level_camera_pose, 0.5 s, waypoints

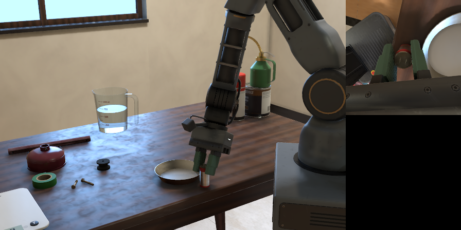R 69 469 1026, -26 88 -39, -83 0 56, 25. Camera 521, -1 30 95, 100 2 0
R517617507474588461417500556025

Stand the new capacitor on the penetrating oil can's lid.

R520602517469588466426500567000
